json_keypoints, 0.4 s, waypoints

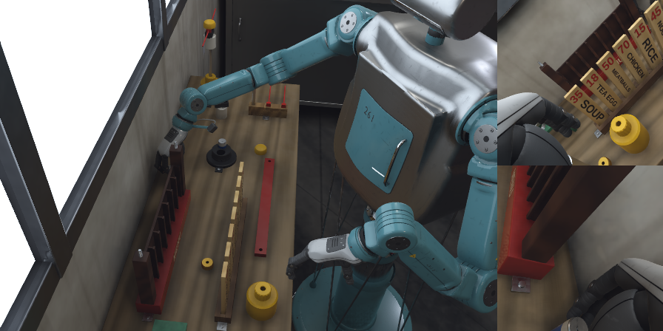R 532 -386 45, 0 0 -100, 94 34 0, 18, tips 15 29 124, 21 61 126, 4 63 125. L 398 230 228, 0 0 -100, -82 57 0, 96, tips 15 12 123, 21 -106 124, 4 -106 125. Base. Camera 805 685 1065, -33 -66 -68, -91 41 4
{"right": {"points": [532.0, -386.5, 164.8, 514.4, -392.8, 44.7, 550.4, -379.8, 44.8], "thumb": [14.8, 28.7, 124.2], "index": [20.9, 61.4, 125.6], "middle": [4.3, 62.6, 124.9]}, "left": {"points": [398.2, 230.0, 348.4, 350.5, 263.2, 228.4, 445.8, 197.0, 228.3], "thumb": [15.2, 12.0, 123.1], "index": [21.2, -105.7, 124.2], "middle": [4.1, -106.2, 125.3]}, "base": [0.0, 0.0, 0.000]}

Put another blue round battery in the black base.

{"right": {"points": [512.9, -388.9, 198.7, 502.2, -391.9, 78.7, 524.5, -385.6, 78.8], "thumb": [16.9, 49.3, 118.2], "index": [19.9, 46.4, 120.6], "middle": [4.4, 57.1, 123.1]}, "base": [-0.2, -0.2, 0.000]}
